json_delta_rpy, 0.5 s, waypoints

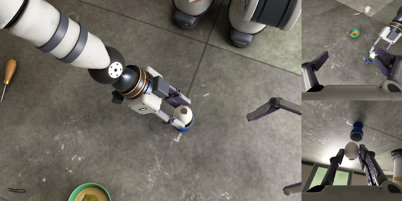R 363 -4 138, -6 63 -77, -95 -27 -16, 42. L 421 167 302, 52 -61 -60, -74 -67 4, 120. Camera 560 15 857, -27 -12 -96, -36 93 -1

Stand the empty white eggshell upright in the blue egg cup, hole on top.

{"right": {"position": {"x": -6.5, "y": 4.4, "z": -6.9}, "rotation": {"roll": -2.0, "pitch": 8.9, "yaw": -6.4}, "grip": 0.34}}
